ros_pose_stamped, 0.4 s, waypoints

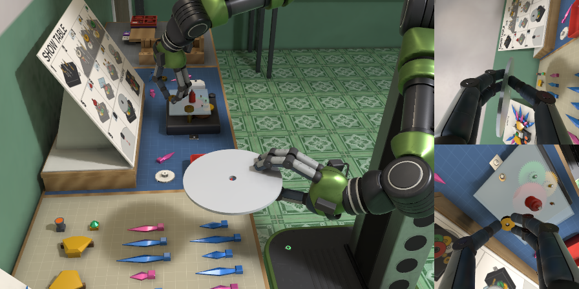R 541 -128 79, -2 0 -100, -80 60 1, 14, tips 0 -17 145, 12 15 146, -12 14 146. L 384 335 177, 88 -45 17, 15 -8 -98, 0, tips 0 9 144, 12 -7 146, -12 -6 146. Base. Camera 528 928 625, -9 -83 -56, -100 9 2
right_pose: {position: {x: 0.5409, y: -0.1281, z: 0.0793}, orientation: {x: 0.448, y: -0.894, z: -0.004, w: 0.008}}
right_gripper: {position: 0.0137}
right_thumb: {thumb_x: 0.0000, thumb_y: -0.0165, thumb_z: 0.1447}
right_index: {index_x: 0.0115, index_y: 0.0151, index_z: 0.1465}
right_middle: {middle_x: -0.0115, middle_y: 0.0135, middle_z: 0.1458}
left_pose: {position: {x: 0.3839, y: 0.3353, z: 0.1770}, orientation: {x: -0.335, y: 0.549, z: -0.655, w: 0.397}}
left_gripper: {position: 0.0000}
left_thumb: {thumb_x: 0.0000, thumb_y: 0.0088, thumb_z: 0.1440}
left_index: {index_x: 0.0115, index_y: -0.0071, index_z: 0.1455}
left_middle: {middle_x: -0.0115, middle_y: -0.0064, middle_z: 0.1456}
base: {forward: 0.0000, left: 0.0000, turn_left: 0.000}

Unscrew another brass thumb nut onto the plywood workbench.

right_pose: {position: {x: 0.5412, y: -0.1286, z: 0.0819}, orientation: {x: 0.512, y: -0.859, z: 0.001, w: 0.001}}
right_gripper: {position: 0.0127}
right_thumb: {thumb_x: 0.0000, thumb_y: -0.0179, thumb_z: 0.1446}
right_index: {index_x: 0.0115, index_y: 0.0155, index_z: 0.1465}
right_middle: {middle_x: -0.0115, middle_y: 0.0139, middle_z: 0.1460}
left_pose: {position: {x: 0.3838, y: 0.3354, z: 0.1772}, orientation: {x: -0.335, y: 0.549, z: -0.655, w: 0.398}}
left_thumb: {thumb_x: 0.0000, thumb_y: -0.0166, thumb_z: 0.1296}
left_index: {index_x: 0.0115, index_y: 0.0207, index_z: 0.1277}
left_middle: {middle_x: -0.0115, middle_y: 0.0157, middle_z: 0.1335}
base: {forward: 0.0001, left: -0.0002, turn_left: 0.000}
